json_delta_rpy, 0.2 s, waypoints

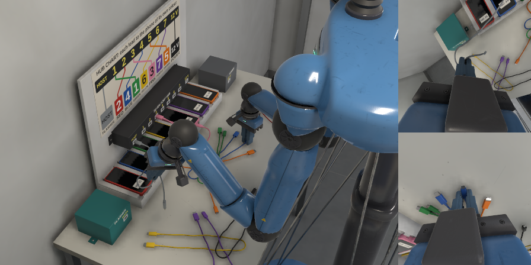R 374 -329 794, 0 0 -100, -95 32 0, 12. L 468 202 1054, 47 -1 -88, -63 -71 -32, 3. Base. Camera -89 1055 2106, 33 -68 -66, -90 -44 1

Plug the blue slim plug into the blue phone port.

{"right": {"position": {"x": 0.1, "y": -0.1, "z": 0.1}, "grip": 0.00}, "left": {"position": {"x": -0.1, "y": 0.0, "z": 0.1}, "grip": 0.05}}
